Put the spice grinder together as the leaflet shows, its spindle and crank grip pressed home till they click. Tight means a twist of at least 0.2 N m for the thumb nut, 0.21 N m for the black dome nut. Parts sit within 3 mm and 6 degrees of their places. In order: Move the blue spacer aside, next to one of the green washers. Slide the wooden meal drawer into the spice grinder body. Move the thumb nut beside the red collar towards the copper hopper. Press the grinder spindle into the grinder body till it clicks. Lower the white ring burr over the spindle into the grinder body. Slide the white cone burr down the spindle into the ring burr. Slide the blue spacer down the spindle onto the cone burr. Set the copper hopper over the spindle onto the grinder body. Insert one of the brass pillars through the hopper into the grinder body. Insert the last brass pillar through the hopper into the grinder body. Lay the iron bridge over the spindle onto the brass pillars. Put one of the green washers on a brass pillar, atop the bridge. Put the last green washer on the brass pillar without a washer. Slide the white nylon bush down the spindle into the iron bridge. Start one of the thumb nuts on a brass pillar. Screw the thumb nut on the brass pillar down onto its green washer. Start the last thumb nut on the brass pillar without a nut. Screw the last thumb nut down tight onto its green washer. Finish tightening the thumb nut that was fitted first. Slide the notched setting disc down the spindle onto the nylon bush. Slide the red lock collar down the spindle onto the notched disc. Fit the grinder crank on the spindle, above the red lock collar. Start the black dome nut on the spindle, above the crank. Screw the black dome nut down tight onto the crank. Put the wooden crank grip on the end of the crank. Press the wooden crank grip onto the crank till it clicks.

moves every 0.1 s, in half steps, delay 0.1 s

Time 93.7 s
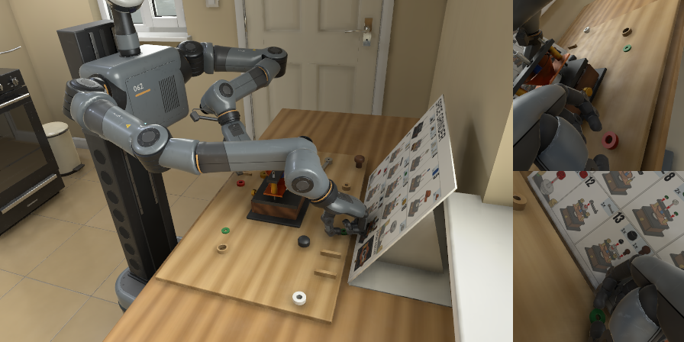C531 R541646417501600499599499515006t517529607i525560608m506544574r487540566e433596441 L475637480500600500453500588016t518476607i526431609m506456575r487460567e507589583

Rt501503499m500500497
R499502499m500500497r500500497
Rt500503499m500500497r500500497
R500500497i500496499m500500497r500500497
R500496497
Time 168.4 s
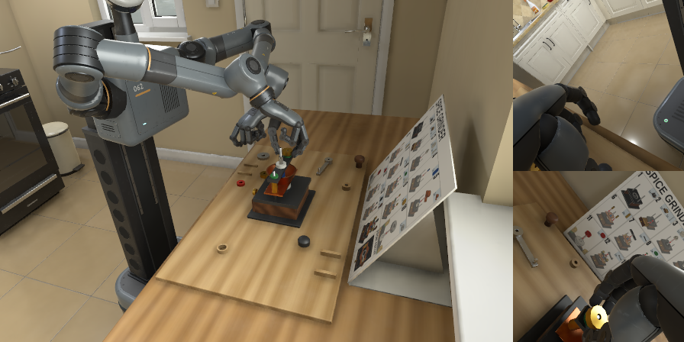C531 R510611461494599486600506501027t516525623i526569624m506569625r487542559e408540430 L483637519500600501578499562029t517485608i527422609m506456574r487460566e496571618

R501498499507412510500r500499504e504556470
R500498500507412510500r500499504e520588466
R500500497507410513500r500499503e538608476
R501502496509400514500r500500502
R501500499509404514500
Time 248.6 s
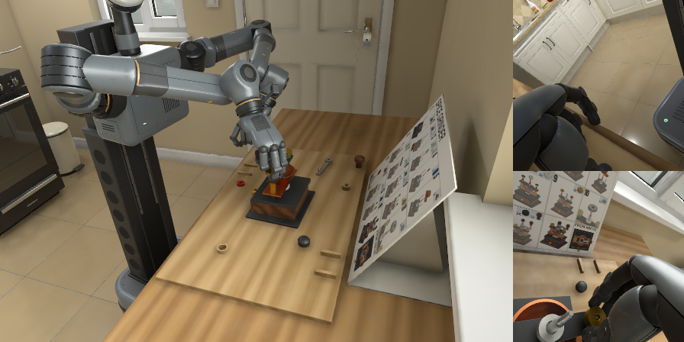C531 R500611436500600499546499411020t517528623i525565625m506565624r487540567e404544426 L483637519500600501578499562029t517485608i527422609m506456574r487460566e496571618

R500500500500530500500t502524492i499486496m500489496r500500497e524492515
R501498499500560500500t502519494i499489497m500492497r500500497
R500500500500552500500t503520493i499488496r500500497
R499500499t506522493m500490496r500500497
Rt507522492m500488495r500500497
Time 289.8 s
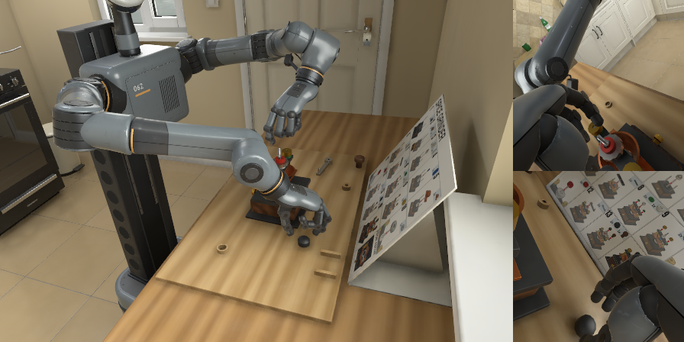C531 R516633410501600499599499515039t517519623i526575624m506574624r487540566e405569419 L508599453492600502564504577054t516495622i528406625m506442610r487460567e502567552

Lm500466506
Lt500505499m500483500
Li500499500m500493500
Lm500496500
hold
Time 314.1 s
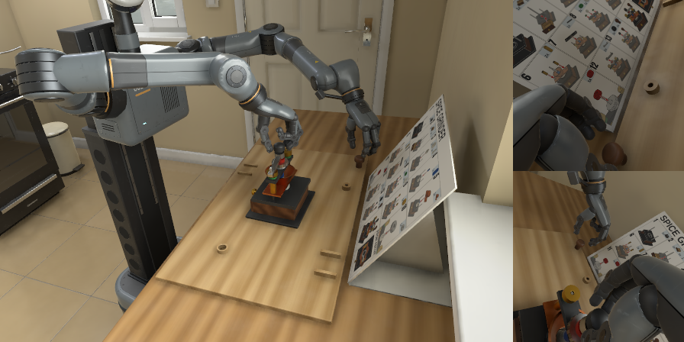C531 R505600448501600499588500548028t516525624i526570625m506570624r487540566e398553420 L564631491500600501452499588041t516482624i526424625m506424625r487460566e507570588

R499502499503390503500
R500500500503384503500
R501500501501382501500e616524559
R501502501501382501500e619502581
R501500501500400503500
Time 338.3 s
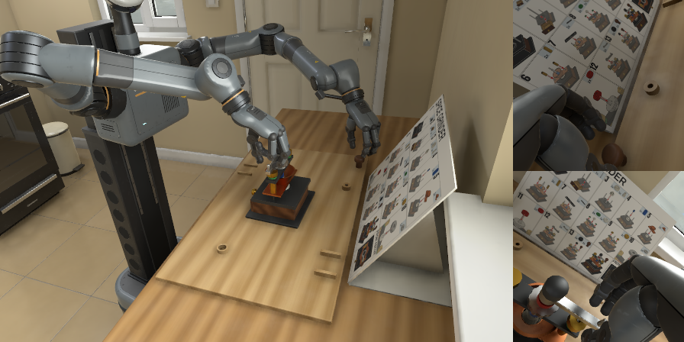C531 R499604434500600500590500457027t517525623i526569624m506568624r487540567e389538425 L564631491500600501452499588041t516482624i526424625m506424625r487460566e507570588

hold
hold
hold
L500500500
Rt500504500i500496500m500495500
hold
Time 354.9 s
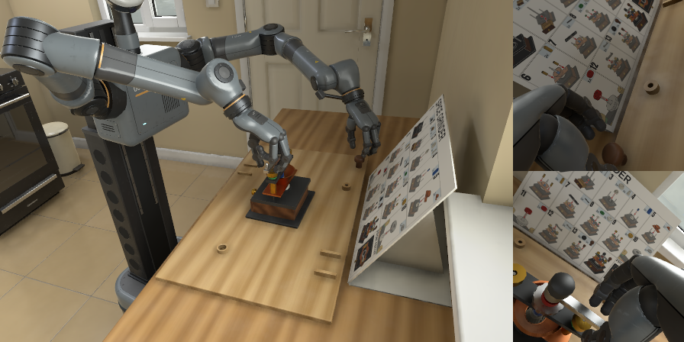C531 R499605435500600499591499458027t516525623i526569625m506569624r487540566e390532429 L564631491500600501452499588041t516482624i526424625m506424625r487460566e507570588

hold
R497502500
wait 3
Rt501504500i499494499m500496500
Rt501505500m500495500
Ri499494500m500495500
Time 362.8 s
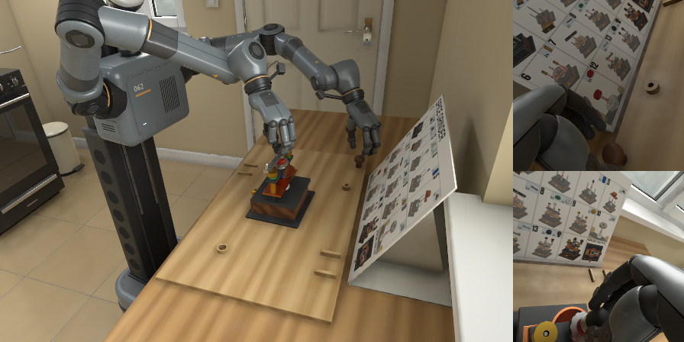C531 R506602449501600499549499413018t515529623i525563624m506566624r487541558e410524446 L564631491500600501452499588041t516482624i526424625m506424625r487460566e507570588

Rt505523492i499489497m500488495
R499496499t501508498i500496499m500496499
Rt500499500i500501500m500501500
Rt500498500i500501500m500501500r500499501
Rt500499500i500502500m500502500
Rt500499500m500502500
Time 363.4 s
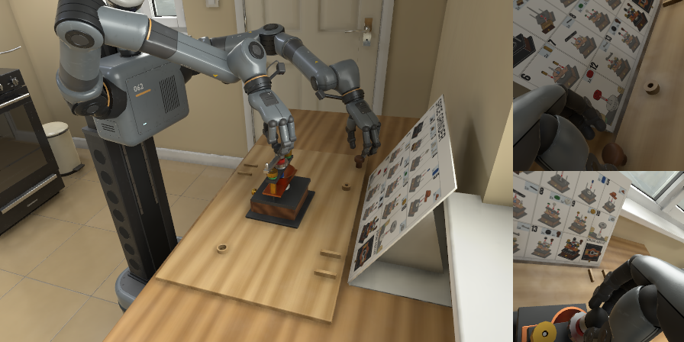C531 R506601449501600499549499413023t515527623i525565624m506567625r487541558e410524446 L564631491500600501452499588041t516482624i526424625m506424625r487460566e507570588

R499494501
R499472499500498500500
R497454494500492500500e477488497
R490456479501472501500r500500501e455492478
R484472465501450501500t501499500i500501500r500500504e437506455
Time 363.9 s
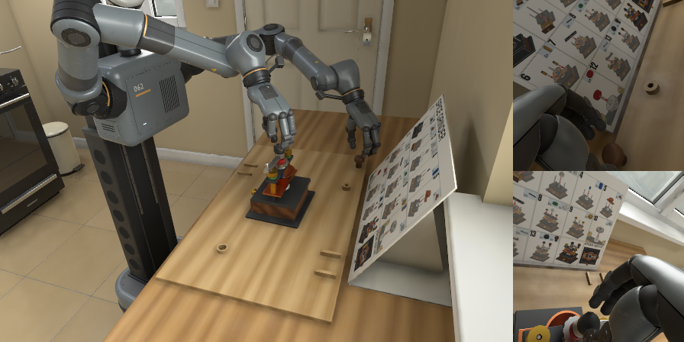C531 R505595448501600499553499415025t515526623i525566624m506569625r487540558e404523444 L564631491500600501453499588041t516482624i526424625m506424625r487460566e507570588

R480502455500438500500t502499500i500502500r500499506e433524442
R478528453500438500500r500500506e439536442
R480542458503442500500r500500504e449538449
R486546466503452500500r500501503
R491544480500470500500
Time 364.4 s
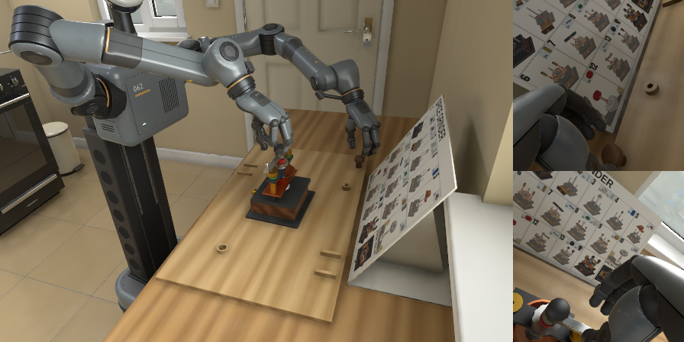C531 R500599437500600500589500454027t516525623i525568624m506569625r487540565e390531430 L564631490500600501453499588041t516482624i526424625m506424625r487460566e507570588

R496538493r500500501
R499522499
hold
hold
hold
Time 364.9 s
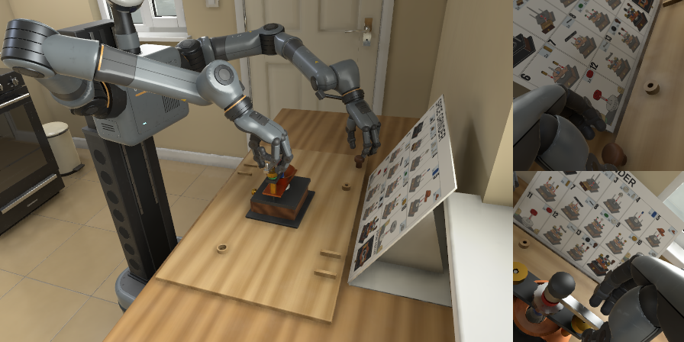C531 R500605435500600500593500462027t517525623i525568624m506569625r487540567e390533429 L564631491500600501452499588041t516482624i526424625m506424625r487460566e507570588

Rt500504501i500496501m500495500
hold
Rt500504500i499495500m500495500
Rt500505500i499492500m500494500
Rt500505500m500495500
Rt500505500i499493500m500494500
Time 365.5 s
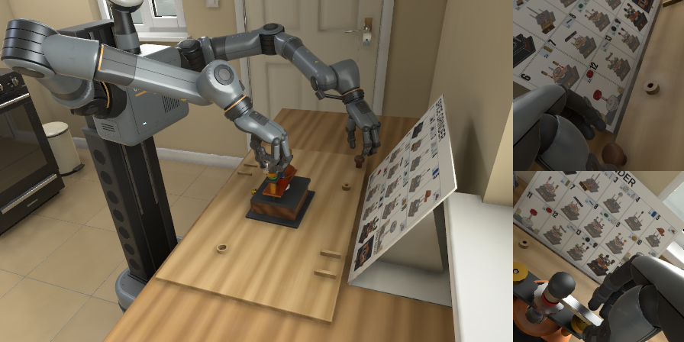C531 R500605435500600500592500462013t517531624i525561625m506561625r487540567e390533429 L564631491500600501452499588041t516482624i526424625m506424625r487460566e507570588

Rt500505500i499492499m500494500
Rt500500499i500497499m500494500
Rt501506498i500494498m500498498
Rt502516495i499491497m500495497r500500498
Rt503525491i499487495m500492495r500500497
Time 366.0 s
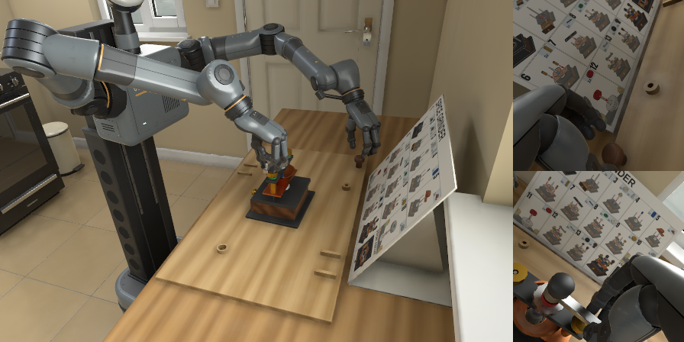C531 R500605435500600500592500462008t517532624i524557625m506557625r487540567e390533429 L564631491500600501452499588041t516482624i526424625m506424625r487460566e507570588

Rt503526490i499486494m500490495r500500497
R500500500500496500500i499485494r500500497
R504500499500490500500t503524491r500500497
R507498499500488500500r500500497
R507498499501488499500r500500497
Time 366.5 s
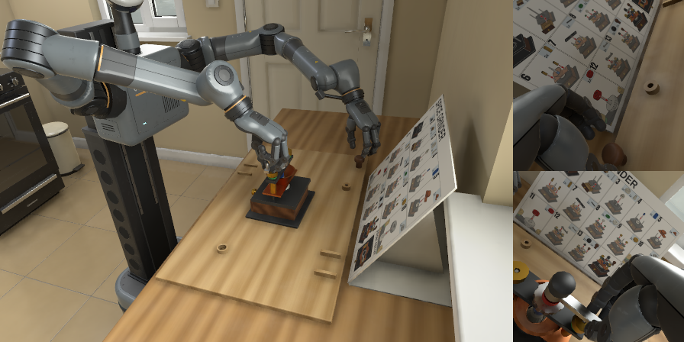C531 R500605435500600500594500466006t516534624i524557625m506556624r487540562e390533428 L564631491500600501452499588041t516482624i526424625m506424625r487460566e507570588

R506500500500490497500
Rr500501497
R503498500
R504500501 L503500503
Rr500501499
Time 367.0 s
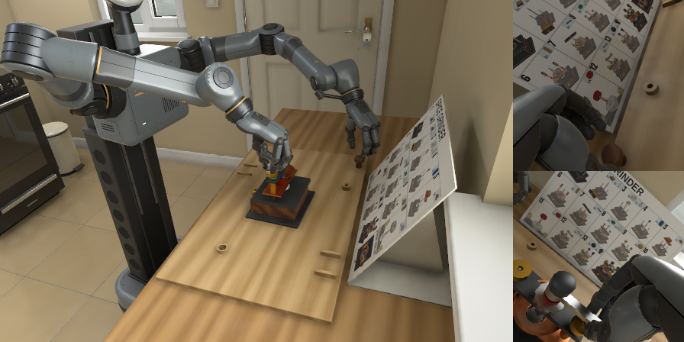C531 R501605434501600500596499471006t517534624i524557625m506556624r487541558e390534428 L564631491500600501453499588041t516482624i526424625m506424625r487460566e507570588

hold
Rt503522492i499487495m500492496r500501499 L500502500
Rt501510497i500494498m500496498
R501498501t500499500i500501500m500501500r500499501
Rr500499501
Rt500499500i500502500m500502500
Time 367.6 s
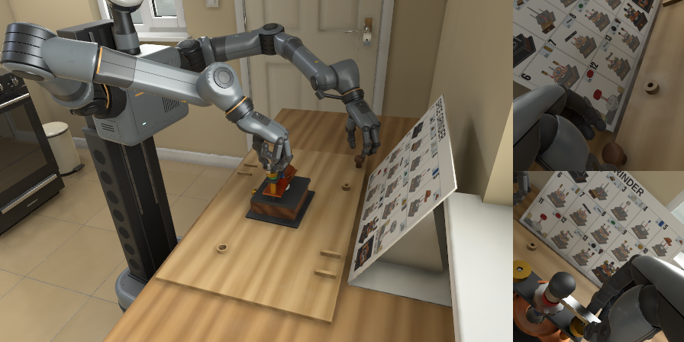C531 R501605435501600500596499471010t516531624i524558625m506557624r487541557e390534428 L564631491500600501452499588041t516482624i526424625m506424625r487460566e507570588

R500500500t500499500i500502500m500503500 L500500497
Rt500498499i500504500m500504500
Rt501493499i501511499m500510500r500499504
Rt501491499m500510500r500499505
Rt501494500r500499506
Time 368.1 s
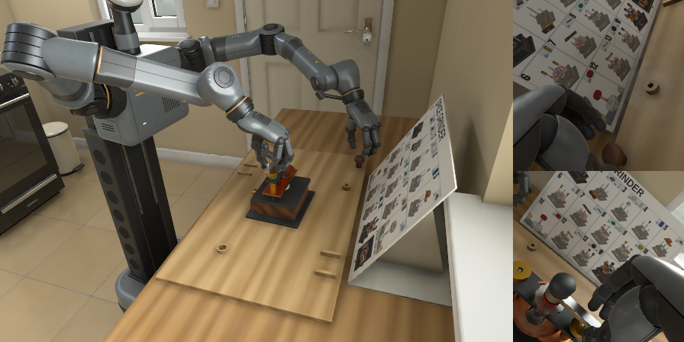C531 R501605435501600500596499471026t517524623i525567625m506566624r487540561e390534428 L564631491500600501452499588041t516482624i526424625m506424625r487460566e507570588

R500500500t500499500r500500505
Rt500502500r500500504
hold
hold
R500498500
hold
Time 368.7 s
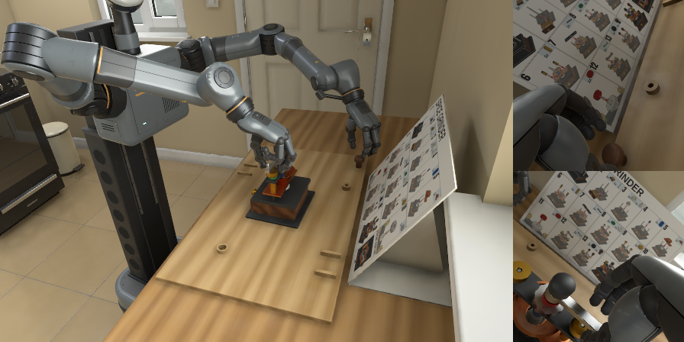C531 R501605435501600500596499471029t517523623i526570624m506569624r487540566e390534428 L564631491500600501452499588041t516482624i526424625m506424625r487460566e507570588

R500496500
R500482503501502501500
R501464507501504501500
R510452532499518501500e511470525
R519450564499534501500e533458544
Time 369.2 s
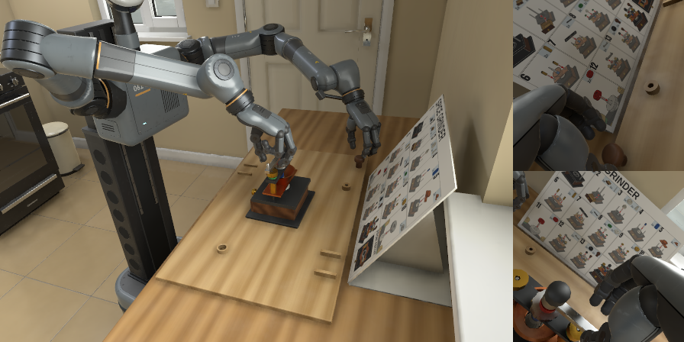C531 R502599437501600500594500466029t517523623i526570624m506569624r487540566e391531430 L564631490500600501452499588041t516482624i526424625m506424625r487460566e507570588

R522474569499538499500e541464544
R516508555499530499500e541480532
R509530528500518500500e531494517
R501536507e520502506
R499526499e510504499
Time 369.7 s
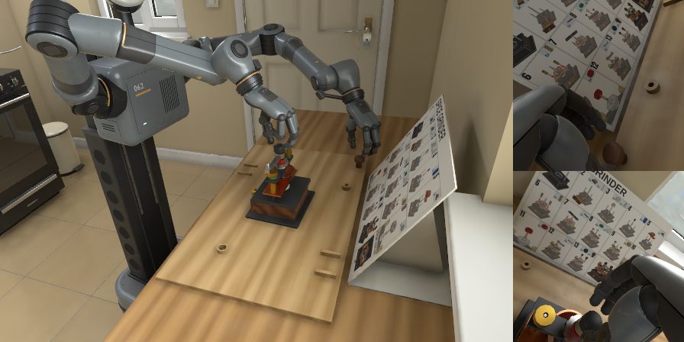C531 R505600449501600500584499445029t517523623i526570624m506569624r487540566e399526437 L564631491500600501452499588041t516482624i526424625m506424625r487460566e507570588

R499510501e503504497
hold
hold
hold
Rt500506500i499494500m500494500
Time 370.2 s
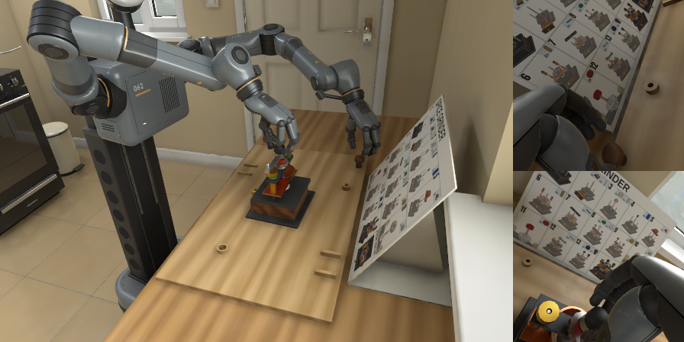C531 R505601449501600500584499446029t517523623i526570624m506569624r487540566e400527437 L564631491500600501452499588041t516482624i526424625m506424625r487460566e507570588

Rt500511500i499489500m500489500
Rt500511500i499490500
Rt501506498i500499499m500498498
Rt502520492i500493496m500493494r500500497
Rt504532486i499487494m500486492
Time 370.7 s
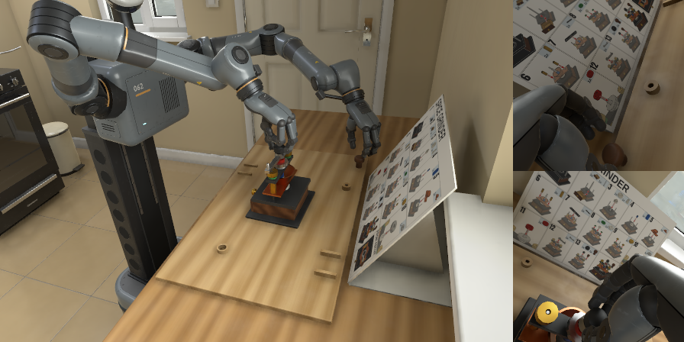C531 R505601449501600500584499446020t517529623i525565624m506565624r487540566e400527437 L564631491500600501452499588041t516482624i526424625m506424625r487460566e507570588

R500500500500520500500i499485495r500500497
R500498500500546500500t504531487i499483494m500483493r500500497
R503498500499562501500t505531487r500500497e541484541
R501498499499564501500r500500497
R499498499500548500500i499485495r500500497
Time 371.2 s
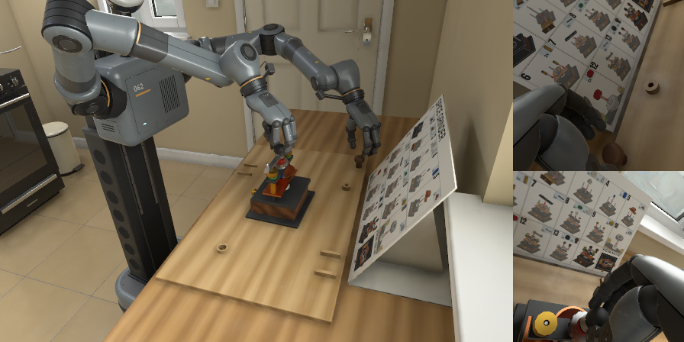C531 R506601449501600500557500418017t515530623i525562623m506566624r487540560e408524444 L565631491500600501452499588041t516482624i526424625m506424625r487460566e507570588

hold
Rt507532486i499489496m500480491r500501498 L496496499
hold
Rt506528489i499490497m500482493r500501499
R494500497499496501500t503513496i500495498m500492497
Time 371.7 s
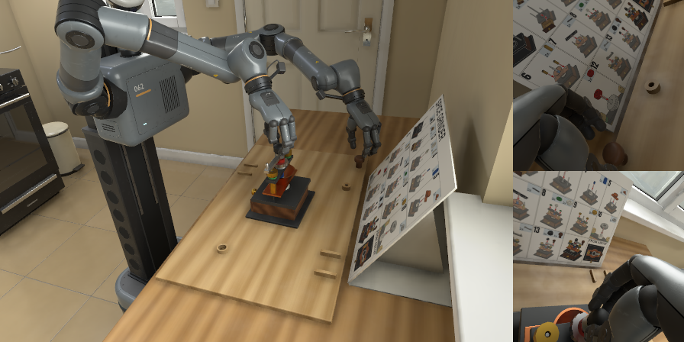C531 R506601449501600500549500413017t515530623i525561623m506567625r487541558e410524445 L565631491500600501452499588041t516482624i526424625m506424625r487460566e507570588

R493500496500488500500t500499500i500500499m500499500r500499501
R493500496501456501500i500501500m500501500e466502472
R491500497501418501500t499499500i500501500m500502500e443514449
R491500497500426500500t499499500i500502500m500503500e447516454
R494500497501464499500t499498500i500502500m500503500
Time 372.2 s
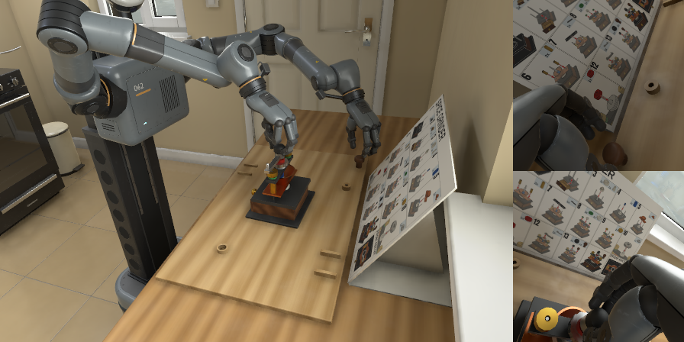C531 R505601449500600500579500438023t515527623i525565624m506569625r487540559e403525440 L564631491500600501453499588041t516482624i526424625m506424625r487460566e507570588

R500500503500488500500m500501500 L500500503
R501500504500496500500m500499500
R500500503t502501501i500502501r500500504
Rt502507501m500493500r500500508
Rt502510500m500488499
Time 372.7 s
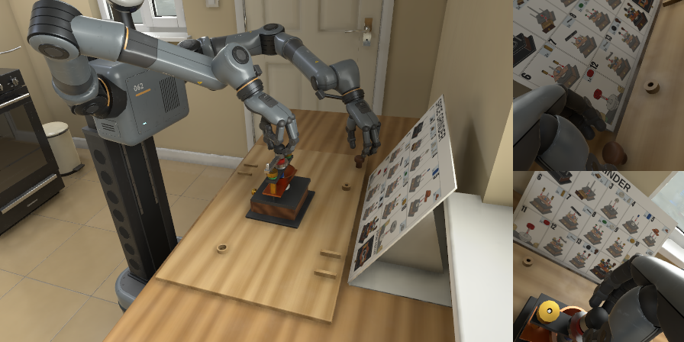C531 R505601449500600500584500446024t516527624i525568625m506568625r487540563e400527437 L564631491500600501453499588041t516482624i526424625m506424625r487460566e507570588

Rt501506498i500495499m500496498
Rt502519493i499488497m500492496r500500499
Rt504531487i499483495m500486493r500500497
Rt504533486i499484495m500484493
R501498501500520500500t504530488r500500497
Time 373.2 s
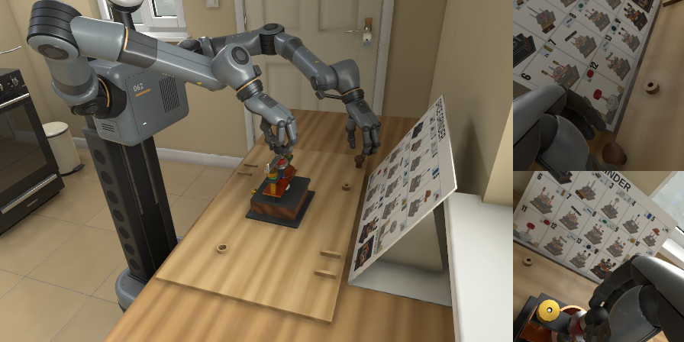C531 R505601449500600500584500446018t516531623i525565624m506566624r487540564e400527437 L564631491500600501452499588041t516482624i526424625m506424625r487460566e507570588

R501498501499546499500t503524491i499488496m500488495r500500497 L500500497
R503498500499562499500i499489497e541484541
R501498499500564500500t506527489i499488496m500486494r500500497
R500498500499546501500t509531488i499487496m500484493
R499498499499522501500t512534485i499486495m500481492r500501497
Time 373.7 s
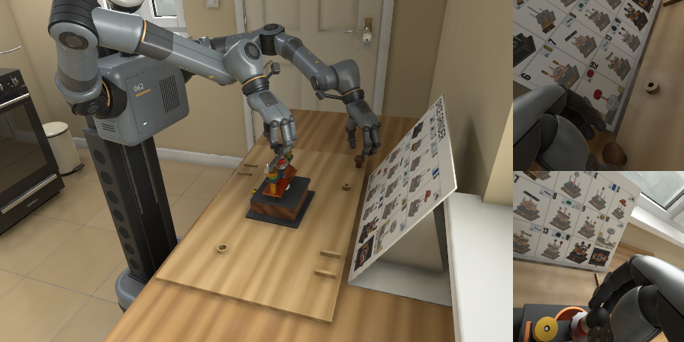C531 R506601450501600500551499414017t514531623i525562624m506568625r487540559e409524445 L565631491500600501452499588041t516482624i526424625m506424625r487460566e507570588

Rt508533485m500480491
Ri499488496m500479491
Rt506530487i499489496m500481492r500501499
R494498497500494500500t503514496i500495499m500491497
R494498497500486500500t500499500i500501500m500499500r500500501
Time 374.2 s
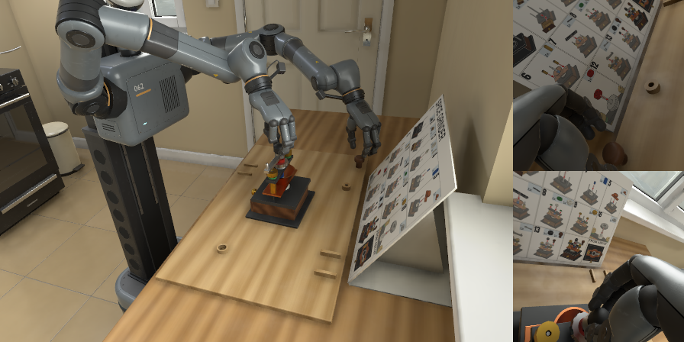C531 R506601450501600500550499413017t515531623i525562624m506568625r487542557e410524446 L565631491500600501452499588041t516482624i526424625m506424625r487460566e507570588

R493500496501456501500t500499500m500501500r500499501e467504473
R493500496501418501500t500499500i500501500m500502500e443514449
R494500497500426500500t499499500i500501500m500503500
R496500496500464500500t499498500i500502500m500503500
Rt499498499i500501499m500501500
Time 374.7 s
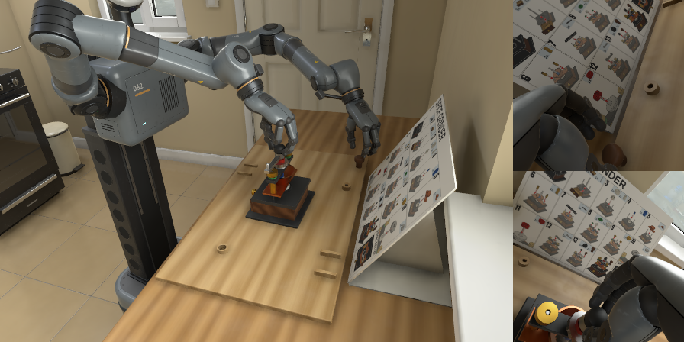C531 R505601448500600500584500445025t515527623i525567625m506571625r487541558e400527437 L564631490500600501453499588041t516482624i526424625m506424625r487460566e507570588

R501500504m500499500 L503500506
Ri500500499
hold
Rt501499501r500500501
Ri500500501
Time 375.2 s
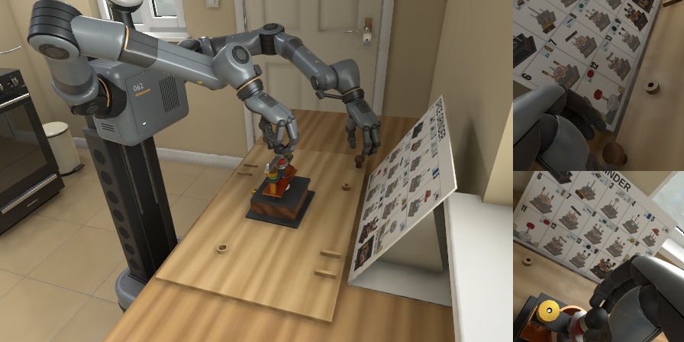C531 R505601449500600500584500446027t515525623i525567623m506570625r487541558e400527437 L564631491500600501453499588041t516482624i526424625m506424625r487460566e507570588

R500502500
hold
R497500500i500501500r500499504
R497498497t501499500r500499505 L497500497
Rr500500505
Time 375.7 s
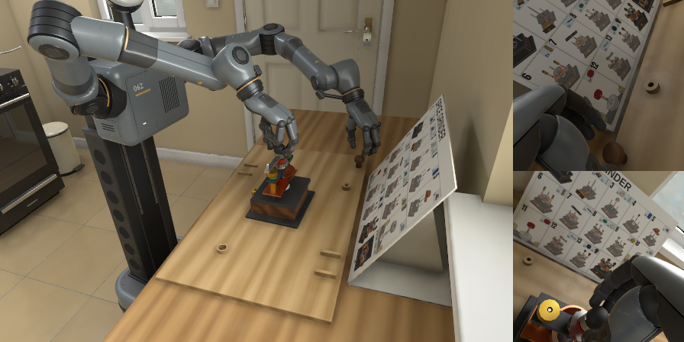C531 R505601449500600500584500446028t516525624i525568624m506570625r487540562e400527437 L564631491500600501452499588041t516482624i526424625m506424625r487460566e507570588

Rt501504500i500497500m500495499r500500505
Rt500510500i499491500m500489499r500500503
Rt500505499i500499500m500497499
R499500501t501514496i500495498m500495497r500500498
Rt503527489i499489495m500490494r500500497
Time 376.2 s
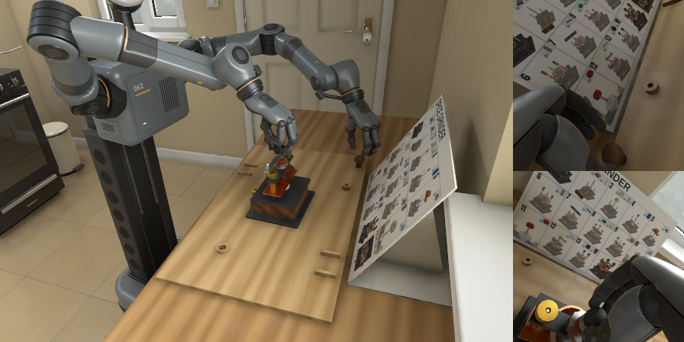C531 R505601449500600500584500446021t517528624i525566625m506566625r487540566e400527437 L564631491500600501452499588041t516482624i526424625m506424625r487460566e507570588

Rt504531486i499484494m500485493r500500497
R500498500500508500500r500500497
R499498499500532497500t504530487i499482495m500484494r500500497
R500498497500556497500r500500497
R499498496500566500500r500500497e540482542
